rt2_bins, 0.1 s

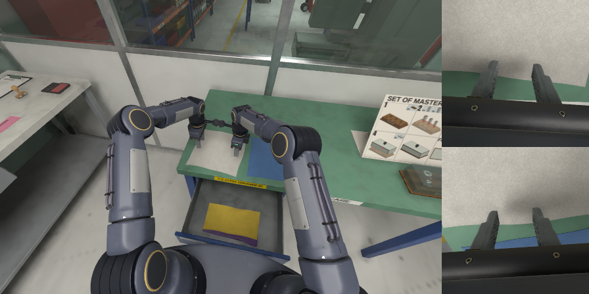R 616 32 891, 1 1 -100, 99 -13 0, 44. L 636 221 891, 1 -2 -100, -100 8 -1, 44. Base. Head 10 50. Camera 51 15 1586, 63 11 -77, 17 -98 0

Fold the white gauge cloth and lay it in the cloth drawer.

0 129 128 124 128 129 129 154 128 128 124 128 128 127 153 128 128 128 128 128
